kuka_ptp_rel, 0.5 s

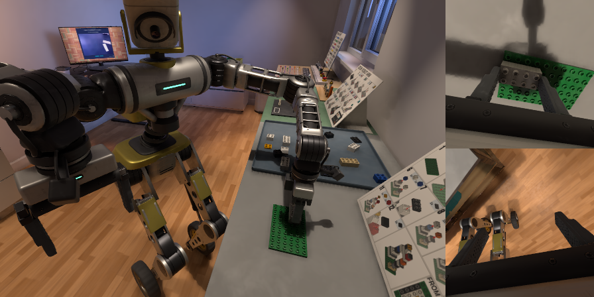R joints -11 116 17 123 114 -80 38, 331 -327 225, 0 0 -100, 0 -100 0, 110. L joints 82 31 -98 87 83 -78 87, 481 130 33, 0 0 -100, 49 -87 0, 63. Torso joints 330. Base. Camera 658 -357 520, -60 61 -51, 71 70 1

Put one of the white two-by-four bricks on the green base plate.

R: PTP_REL {A1 0.16, A2 -0.14, A3 -0.14, A4 0.16, A5 -0.13, A6 -0.01, A7 0.08}
L: PTP_REL {A1 0.26, A2 0.16, A3 0.28, A4 0.24, A5 0.23, A6 -0.43, A7 0.03}
L: GRIP(74.5)
